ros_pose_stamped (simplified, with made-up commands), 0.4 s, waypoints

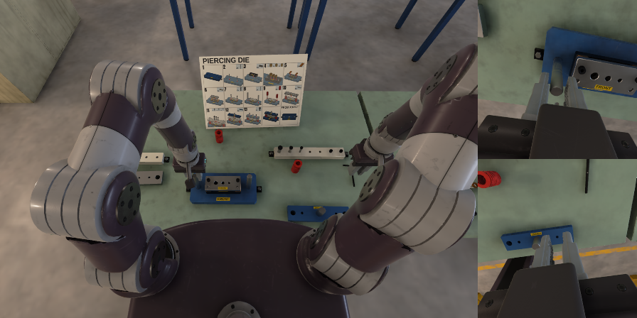R 333 -375 1056, 1 0 -100, 0 -100 0, 17. L 354 147 981, -1 1 -100, -2 -100 -1, 25. Base. Head -1 61. Camera 8 -2 1727, 48 -1 -88, -1 -100 0
right_pose: {position: {x: 0.3333, y: -0.3752, z: 1.0565}, orientation: {x: 1.000, y: 0.001, z: 0.004, w: 0.001}}
right_gripper: {position: 0.0171}
left_pose: {position: {x: 0.3539, y: 0.1474, z: 0.9806}, orientation: {x: -1.000, y: 0.009, z: 0.004, w: 0.003}}
left_gripper: {position: 0.0254}
base: {forward: 0.0000, left: 0.0000, turn_left: 0.000}
head: {pan: -0.012, tilt: 1.066}

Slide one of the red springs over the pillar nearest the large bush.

right_pose: {position: {x: 0.3328, y: -0.3752, z: 1.0567}, orientation: {x: 1.000, y: 0.001, z: 0.004, w: 0.001}}
left_pose: {position: {x: 0.3777, y: 0.1401, z: 1.0182}, orientation: {x: -1.000, y: 0.009, z: -0.002, w: 0.001}}
left_gripper: {position: 0.0474}
base: {forward: -0.0005, left: 0.0001, turn_left: 0.000}
head: {pan: -0.013, tilt: 1.066}
